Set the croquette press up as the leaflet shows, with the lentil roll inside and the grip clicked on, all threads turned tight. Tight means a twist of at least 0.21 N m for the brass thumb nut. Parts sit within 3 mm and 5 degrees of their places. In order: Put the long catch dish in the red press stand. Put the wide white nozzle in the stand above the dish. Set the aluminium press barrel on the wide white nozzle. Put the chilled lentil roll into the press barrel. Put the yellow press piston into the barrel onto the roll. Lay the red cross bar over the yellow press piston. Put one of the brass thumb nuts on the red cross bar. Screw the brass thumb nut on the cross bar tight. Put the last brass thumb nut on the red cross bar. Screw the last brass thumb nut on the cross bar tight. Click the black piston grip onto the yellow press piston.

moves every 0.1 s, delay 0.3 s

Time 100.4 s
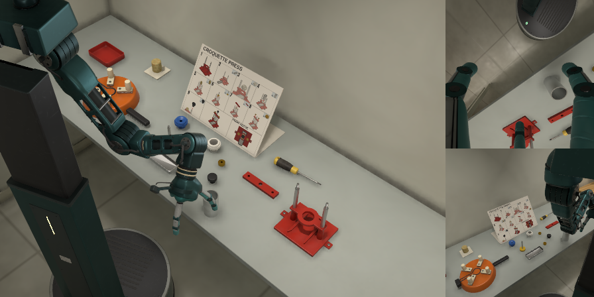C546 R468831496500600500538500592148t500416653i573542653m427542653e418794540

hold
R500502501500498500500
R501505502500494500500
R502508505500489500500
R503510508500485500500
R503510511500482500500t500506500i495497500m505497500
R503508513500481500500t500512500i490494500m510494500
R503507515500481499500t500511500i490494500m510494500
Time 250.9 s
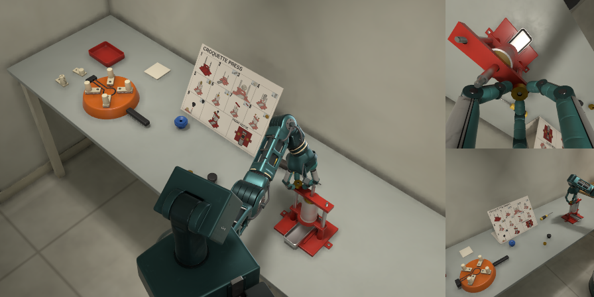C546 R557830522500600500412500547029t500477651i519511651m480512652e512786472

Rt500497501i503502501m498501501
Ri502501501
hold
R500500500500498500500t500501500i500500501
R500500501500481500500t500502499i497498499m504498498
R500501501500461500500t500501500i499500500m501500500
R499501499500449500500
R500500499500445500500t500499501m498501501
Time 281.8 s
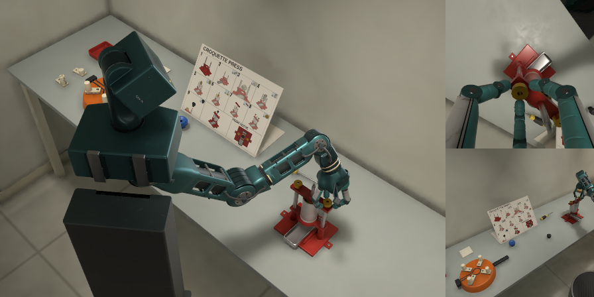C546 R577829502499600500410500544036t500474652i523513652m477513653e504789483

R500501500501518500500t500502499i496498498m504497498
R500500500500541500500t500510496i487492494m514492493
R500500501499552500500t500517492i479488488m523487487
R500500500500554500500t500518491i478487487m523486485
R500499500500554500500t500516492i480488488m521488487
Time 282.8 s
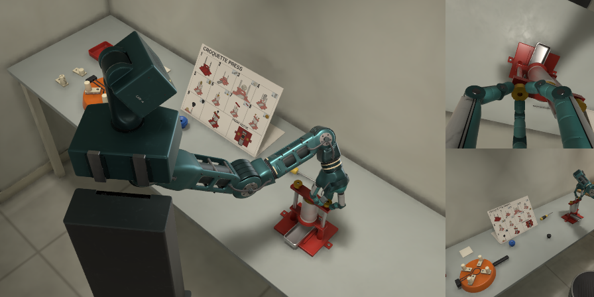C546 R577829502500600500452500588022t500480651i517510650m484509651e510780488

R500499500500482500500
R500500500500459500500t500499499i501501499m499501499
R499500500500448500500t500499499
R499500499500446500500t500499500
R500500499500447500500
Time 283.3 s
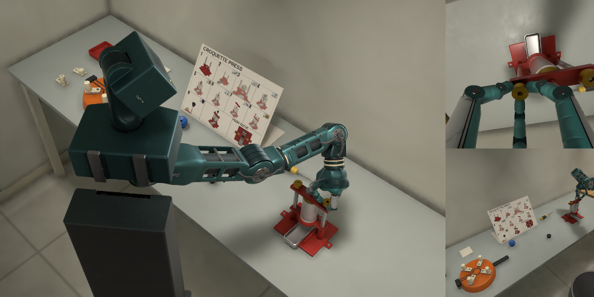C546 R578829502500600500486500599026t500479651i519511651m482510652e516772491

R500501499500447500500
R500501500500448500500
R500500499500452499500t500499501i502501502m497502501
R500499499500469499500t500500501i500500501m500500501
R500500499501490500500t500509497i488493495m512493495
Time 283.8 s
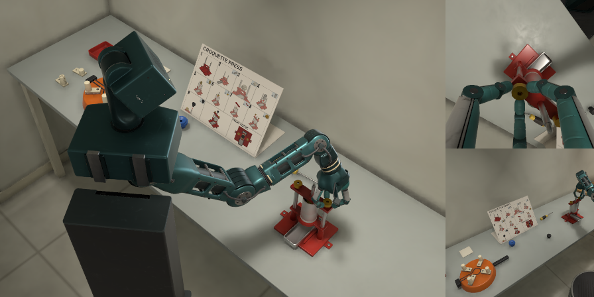C546 R578829502499600500415499553028t500477651i519511650m481511651e504789483

R500501500501518500500t500520490i475485485m526485485
R500501500500541500500t500522488i474485482m528484481
R500500501500552500500t500514493i483490490m520488488
R500499501500554500500i482490490m521488488
R500499501499554500500t500516492i480488488m524486485
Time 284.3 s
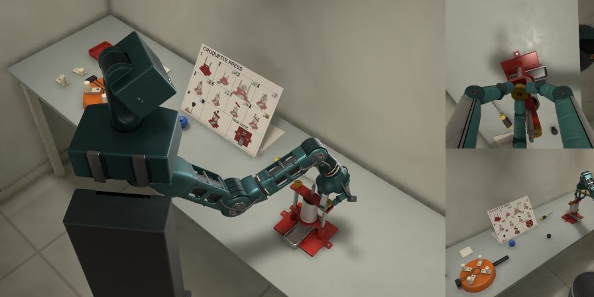C546 R577829502500600500401500510022t500481651i516509650m483510651e502792480

R501500501499554500500t500518491i477487486m526485483
R501499501500553500500
R501499501500549500500i478487486m525486484
R501499500499531500500t500517491m524486484
R501499500499512500500t500516492i479488487m524486485
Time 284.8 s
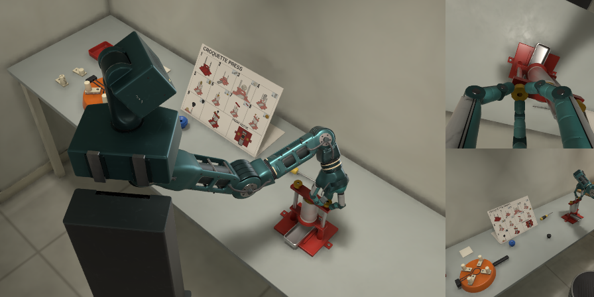C546 R577829502500600500443500582021t500481650i516509650m483510651e510781488

hold
hold
R501499500500502501500t500512494i484491491m518490490
R501499500500499500500t500504498i494497497m506496497
R501500501500480500500t500499500i501500500m499500500
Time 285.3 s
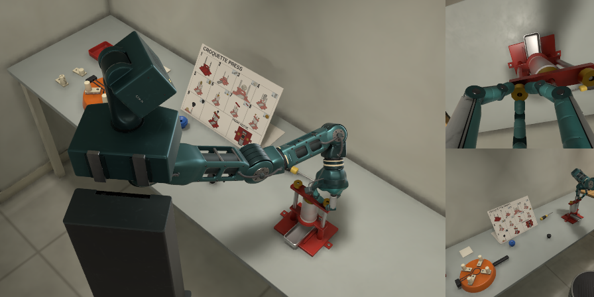C546 R577829502500600500496500600021t500481650i516509650m483510651e517770491

R501500501500459500500t500499500
R500500501500448500500t500499500i500500499m499501500
R499501499500446500500
R500501499500446499500
R500500499500447499500t500501499i499499500
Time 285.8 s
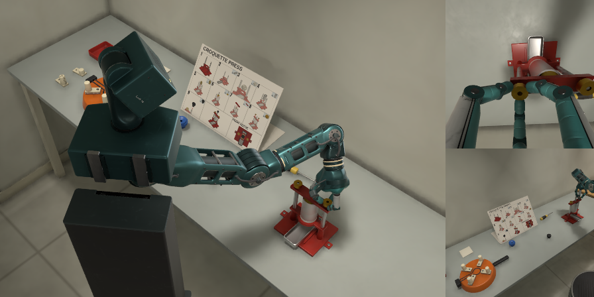C546 R578829502500600501468499595025t500479651i518510651m482510651e513776490

R500500499500448500500
R500500499500452500500t500499501i504502502m500500501
R500500499500469499500t500501501i497498500m504498499
R500500499500491499500t500512495i483490491m518490491
R500501500500518500500t500523488i470483480m530483480
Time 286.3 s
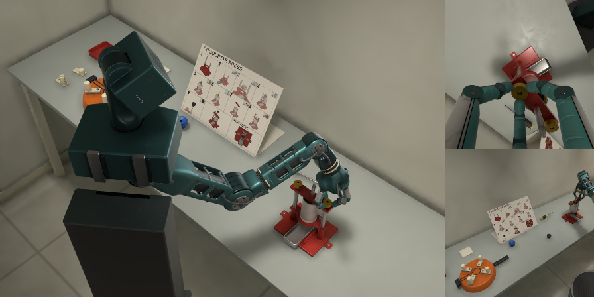C546 R577829502499600500404499526027t500478650i519511651m481511651e503791482

R500500500500541501500m529483479
R500500501500552500500t500514493i480489488m522487486
R500500501500554500500t500513494i481489489m521488487
R500499501500554500500t500514493i479488487m523487485
R500500501499554500500t500516492i477487486m525486484
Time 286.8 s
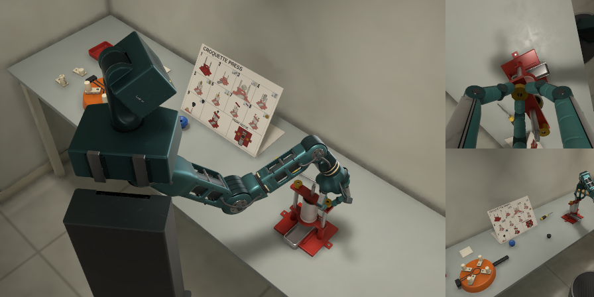C546 R578829502500600500402500518021t500482650i516509650m483510651e503791482

R501500501499553500500i478488486m524486484
R501499501499549500500t500512494i483491490m519489489
R501499500500532500500t500504498i494497497m507496497
R501499500500510500500t500499500i501500500m499500500
R501499501500482501500t500499500
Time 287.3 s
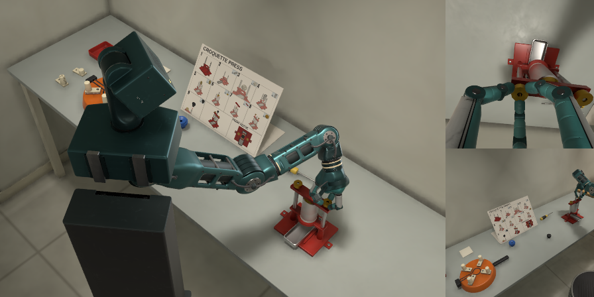C546 R577829502500600500469500595021t500481650i516510650m483510651e513777489

R501500501500459501500t500499500i501500500m499501500
R500501500500448500500
R499500499500447499500
R499500499500447499500i499499499
R500500499500447500500
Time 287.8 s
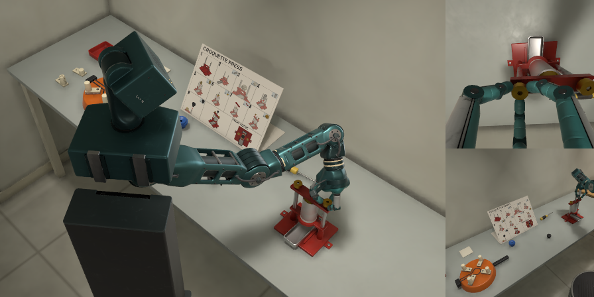C546 R578829502500600500477500597026t500478651i519511651m482510651e513776490

R500501499500448500500i498499499
R500501499500452499500t500496502i501501502m500500501
R500500500500469499500t500501500i496498499m505497498
R500500500500490500500t500513495i482490491m519489490
R499500500500518501500t500524487i471483480m530483479
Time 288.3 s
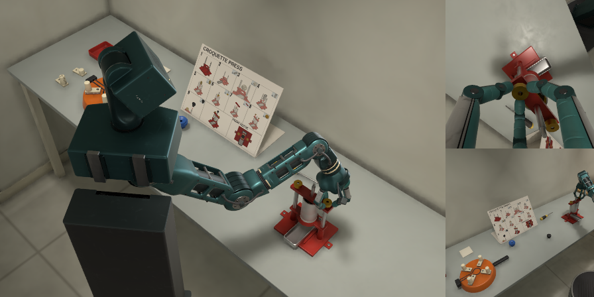C546 R578829502499600500404499527027t500479650i519511650m481511651e503791482

R500500500500541500500t500522487i470483478m530482477
R500500500500552500500t500520489i473485481m528484480
R500499500500554500500t500517491i475486483m526485482
R500499501500554500500
R500499501499554500500i475486484
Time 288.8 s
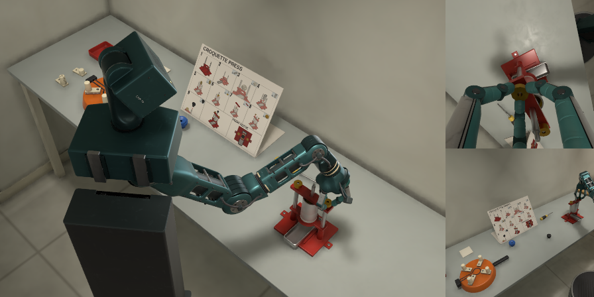C546 R578829502500600500404500528021t500482649i517510650m484510650e503791482

R500499501499553500500
R500499501499549500500t500513494i481489489m520488488
R500499500499532500500t500504498i493496497m507496497
R501499500500510500500t500499500i501500500m499500500
R501499500500483501500
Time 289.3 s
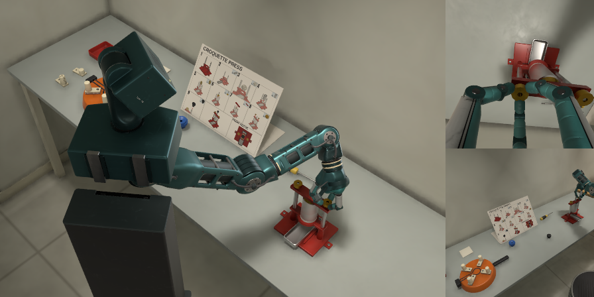C546 R577830502500600500469500595021t500482650i517510650m484509650e513777489

R500500500500461501500m499500500
R499500501500450500500t500501499i499499499
R499500500500447500500t500501499
R499500499500447500500
R500501499500447499500
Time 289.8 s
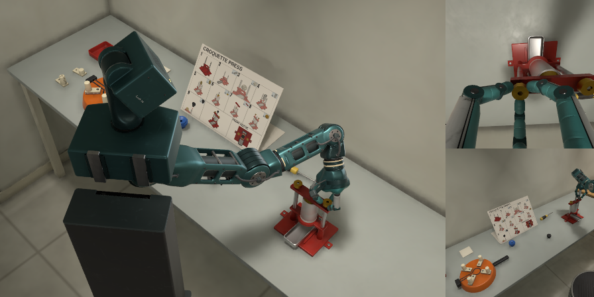C546 R578829502500600500478500598026t500479650i519511651m482510651e513776490

R500501500500448499500
R500500499500451500500t500495502i503502502m498501501
R500500499500467500500t500504499i491495497m510494496
Rt500516493i477487487m524486486
R499501500500516500500t500525486i468481476m533481475
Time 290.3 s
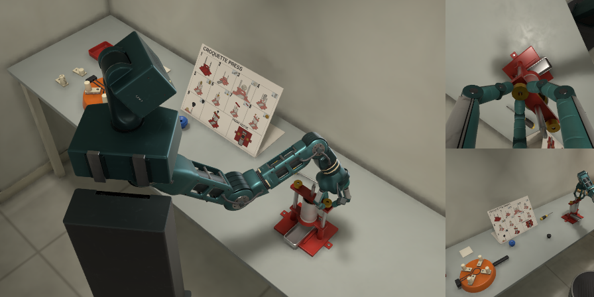C546 R578829502500600500404500528026t500479650i519511651m482511651e503791482

R500500500500540500500t500521488i470483478m531482477
R500500500500551500500t500520489i472484480m529483479
R500499500500553500500
R500499500500554500500m528484479
R500499500500554500500
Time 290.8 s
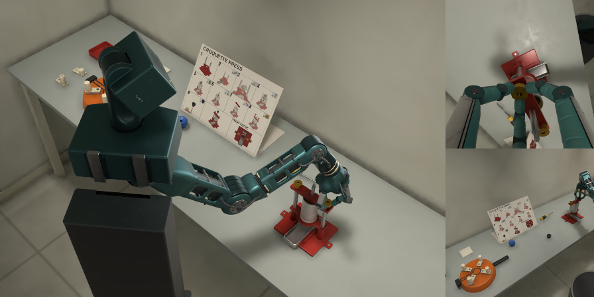C546 R577829502500600500404500526021t500481649i517510650m484509650e503791482

R501499500500552500500
R500499500499549500500
R500499499499532500500
R500499499500513500500
hold
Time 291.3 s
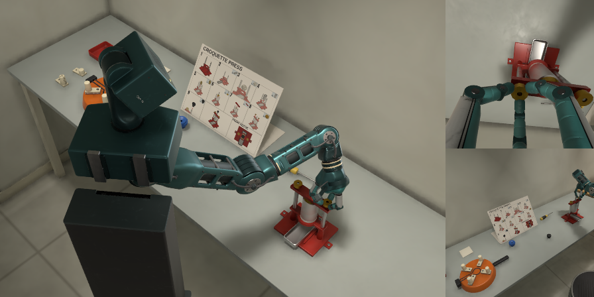C546 R577830502500600501468499595021t500481649i517510650m484509650e513777489

hold
hold
hold
R500499500500501500500t500511495i484491491m517490490
R500499500500498500500t500501499i498499499m502499499
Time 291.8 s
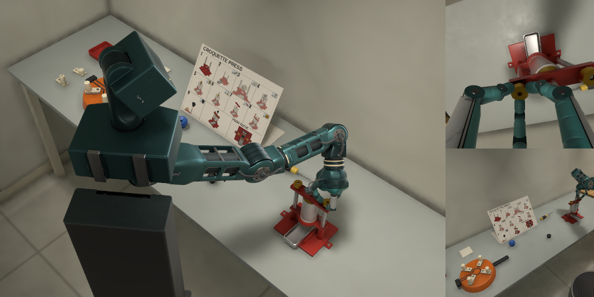C546 R577829502500600500496500600021t500481649i517510650m484509650e517769491

R500499500500481500500t500499500i501500500m499500500
R500500500500461500500
R500500500500450500500
R500500500500447500500
R499501500500447500500
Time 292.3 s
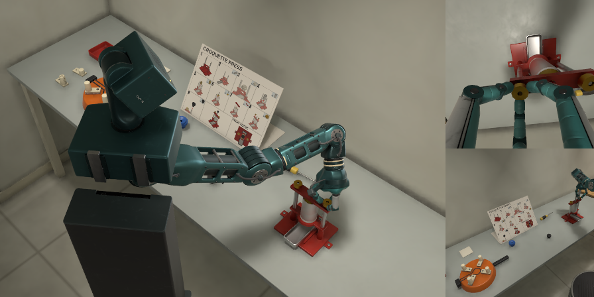C546 R578829502500600500478500598025t500479650i519511651m483510651e516772491

R499501499500447500500
R499500499500447500500i498499499
R500500499500451499500t500498502i498499500m502499500
R500500499500467499500t500509497i485492493m515491492
Rt500520490i474485483m527484482
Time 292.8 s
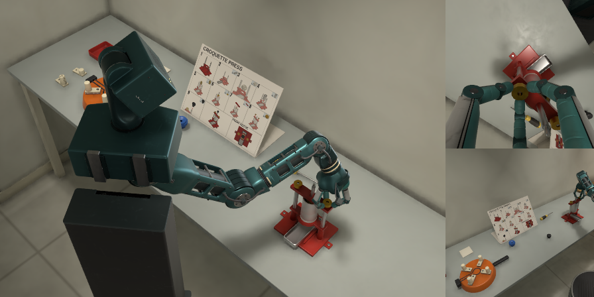C546 R577829502499600500407499537026t500479650i519511651m482510651e504789484

R500501499500516501500t500523487i470483478m531482476
R500500499501540501500t500520489i472484480m529483479
R499500499500551500500t500517491i475485483m526485482
R499500500500554500500t500516491m525486483
R499500500500554500500t500517491i474485483m526485482
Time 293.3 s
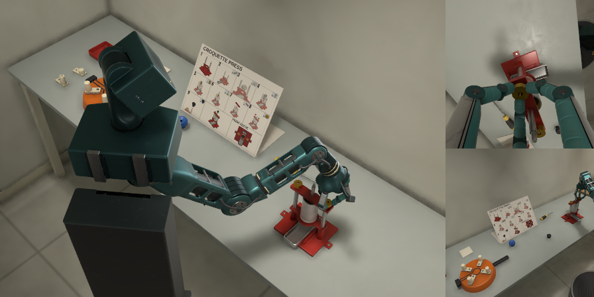C546 R578829502500600500400500509021t500482650i517510650m484509650e502792480

R499500500499553500500
R499500500499552500500
R500500500500549500500t500514493i479488487m522488487
R499499500500533500500t500505498i491495496m509495496
Rt500499500i500500501m499500500
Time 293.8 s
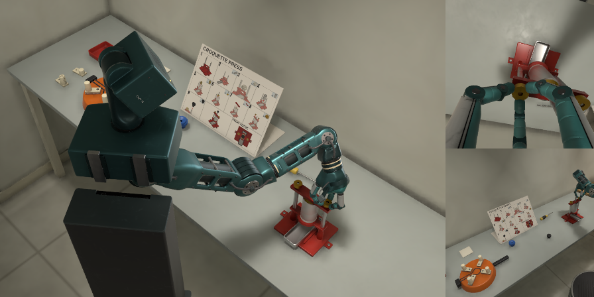C546 R578829502500600500459500591021t500482650i517510650m484509650e510781488

R500500501500485501500t500499500i501500500
R500501501500462501500m500500499
R499501500500450500500
R499500499500447499500
R500500500500446499500
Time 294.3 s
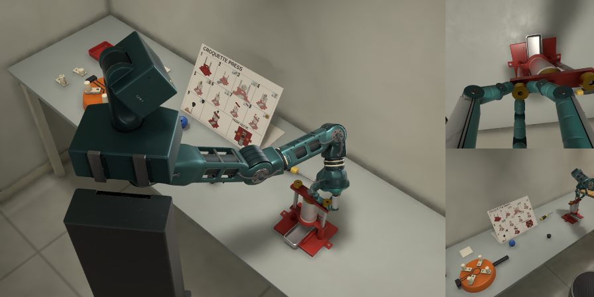C546 R578829502499600500480500598025t500479650i519511651m482510651e516771491

R500500500500447500500t500501499
R500500500500448500500
R500500500501450500500t500496502i502501502m497502502
R500500499501465499500t500503500i494496498m507496498
R500499499501485499500t500514494i480488489m520488489
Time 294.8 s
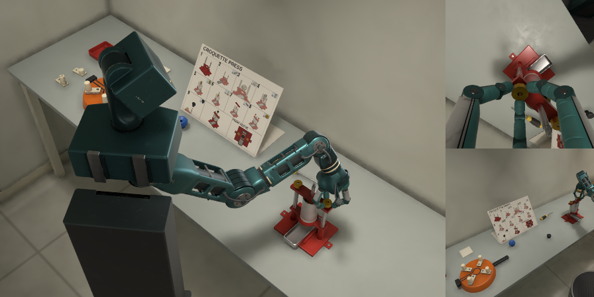C546 R578829502499600499408500539026t500479650i519511650m482511651e504789484

R500500500500513500500t500525486i469482477m531482477
R500500500500538500500t500519489i474485482m526485482
R500499501500550500500t500512495i482490490m519489489
R500499501500554500500t500514493i480488487m522488486
R500499501500554500500t500517491i476486484m525486483
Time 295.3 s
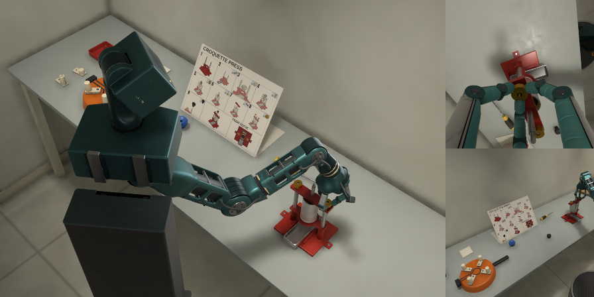C546 R577830502500600500401500515021t500481650i516509650m484509650e502792480

R501499500499554500500t500520489i474485482m527485481
R501499501499553500500
R501499501499551500500t500516492i478487486m523487485
R501499500499536500500t500507497i490494495m510494495
R501499500500516500500t500499500i500500501m500500501
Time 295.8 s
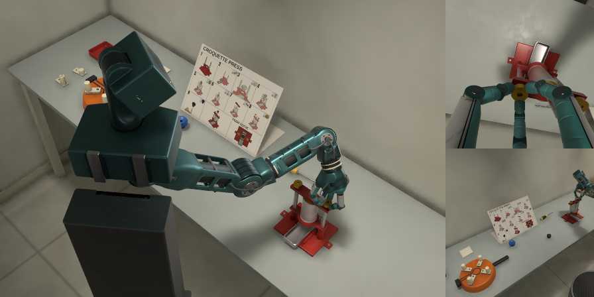C546 R577830502500600501448499585021t500481650i517510650m484509650e510781488

R501499500500489500500t500499500i501500500m499500500
R501500500500465500500
R500500500500451500500
R499500500500447500500t500501499
R499500499500447500500
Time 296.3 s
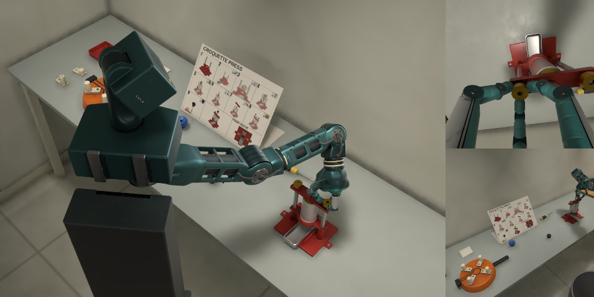C546 R578829502500600500489500599025t500479650i519511651m483510651e516771491

R499500499500447500500
R500500499500448499500i498499499
R500501499500449499500t500496502i501501501m498501502
R500501499500463500500t500507498i488493495m512493495
R500500499500483500500t500518492i475486485m525485484
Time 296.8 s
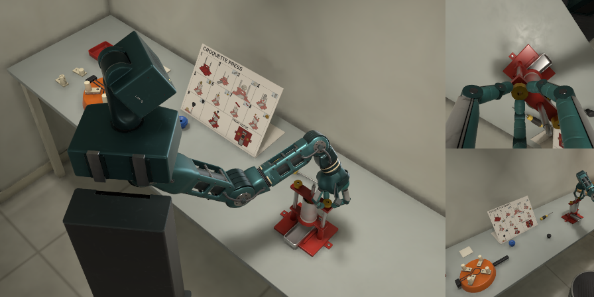C546 R577829502499600500409499541026t500478650i519511651m482510651e505788484

R500500500500510500500t500524487i468482477m532482476
R501500500500536500500t500521488i471483479m529483478
R501499500500550500500t500519490i474485482m527485481
R501499500500554500500m526485482
R501499500500554500500t500518490
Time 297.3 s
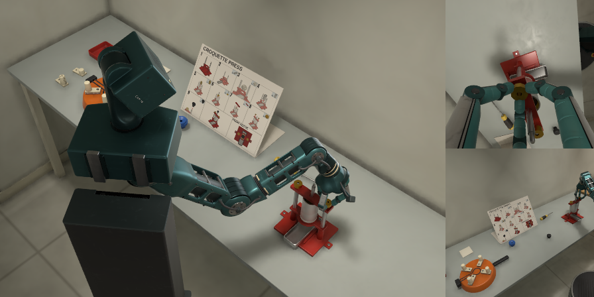C546 R577830502500600500400500506021t500481650i516509650m484509650e502793480

R501499500499554500500i475486483m525485483
R501499500499554500500
R501499499500552500500
R500499499499537500500
R500499499499517501500
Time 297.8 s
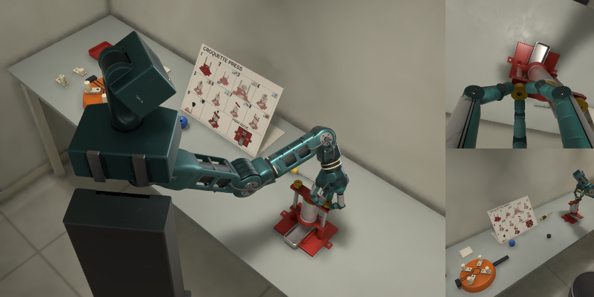C546 R577830502500600501446499584021t500481650i516509650m484509650e509782488

hold
Rt500515493i479488487m521488487
Rt500511495i483490490m517490490
R500499499500501500500t500505498i492495496m508495496
Rt500500499i499500500m501500500
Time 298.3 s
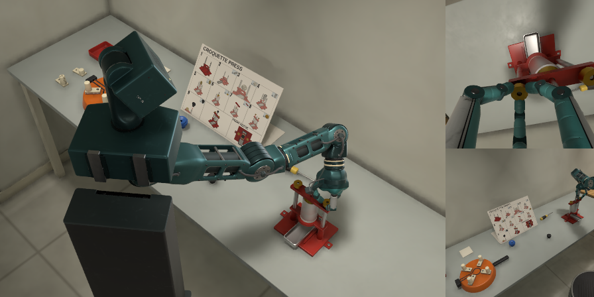C546 R578830502500600500496500600021t500481650i516509650m484509650e517769491

R500499499500487500500t500499500i501500500m499500500
R500500500500466500500
R499501500500452500500
R499500499500448500500
R500500499500447500500
R500501500500446499500t500501499
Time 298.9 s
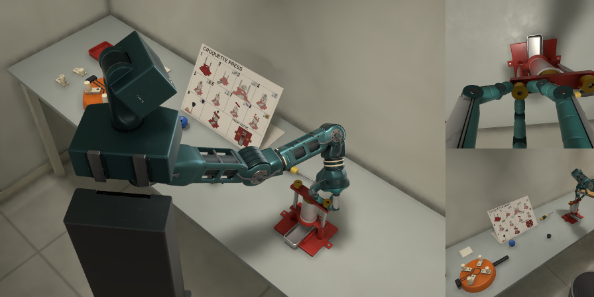C546 R578830502500600500475500597026t500478650i519511651m483510651e514774490

R499501499500447499500i498499499m501499499
R499500499500449500500t500498501i502501501m498501501
R500500499501462500500t500501500i495497498m505497498
R501500500501480500500t500512495i482489490m519489489
R500501500500507500500t500523489i470483480m531482479
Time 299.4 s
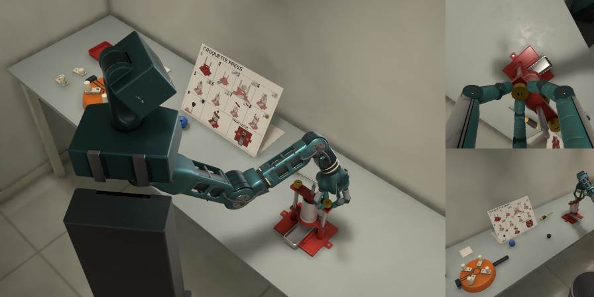C546 R577830502500600499406500534026t500479650i519511651m482510651e503790482

R500500500500533500500t500522488i470482478m532482476
R500500500500549500500t500518490i473484481m528484480
R500500500500553500500t500514493i478487486m522487486
R500499500500554500500t500515492i476486484m524486484
R500500500500554500500t500518490i473485481m527485481
